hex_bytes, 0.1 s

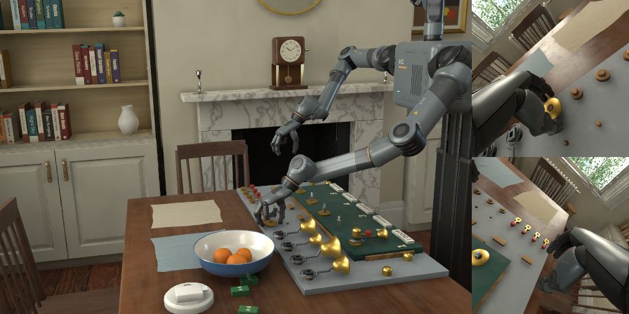R 202 472 1979, 1 100 0, -98 1 -20, 54, tips 17 11 123, 27 82 125, 6 82 125, -13 40 67. L 103 617 1544, -3 100 0, 98 3 18, 51, tips 17 -13 124, 27 -80 125, 6 -81 124, -13 -41 67. Base. Camera 654, -1 24 97, 100 3 0

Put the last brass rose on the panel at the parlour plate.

8008008008008008006FB8008008008008008008008008008008008007FE80780380080080076E800800800800800800800800800800800800800800800
